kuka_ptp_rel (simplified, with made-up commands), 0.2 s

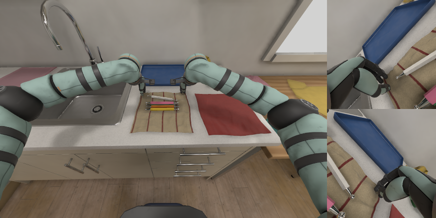R joints 85 44 -55 90 81 -101 92, 634 -98 942, 0 0 -100, 100 0 0, 0, tips 12 45 98, 18 41 103, 4 35 98. L joints 93 49 -69 92 84 -90 93, 632 106 943, 0 0 -100, -100 -1 0, 11, tips 12 -27 104, 19 -52 106, 3 -51 106. Torso joints 178. Base. Head 0 35. Camera 192 0 1293, 68 0 -73, 0 -100 0

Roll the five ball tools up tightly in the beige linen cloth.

R: PTP_REL {A1 0.11, A2 0.31, A3 0.03, A4 0.68, A5 0.46, A6 -0.50, A7 0.55}
R: GRIP(16.7)
R: SET_thumb({thumb_x -0.9, thumb_y -1.9, thumb_z -0.9})
R: SET_index({index_x 1.2, index_y 1.1, index_z 0.1})
R: SET_middle({middle_x -1.0, middle_y -2.4, middle_z -1.6})
L: PTP_REL {A1 0.22, A2 0.28, A3 0.00, A4 0.67, A5 0.37, A6 -0.45, A7 0.54}
L: GRIP(20.4)
L: SET_thumb({thumb_x 1.1, thumb_y 1.5, thumb_z 0.3})
L: SET_index({index_x 0.1, index_y -1.6, index_z -0.4})
L: SET_middle({middle_x 0.8, middle_y -2.3, middle_z -0.7})
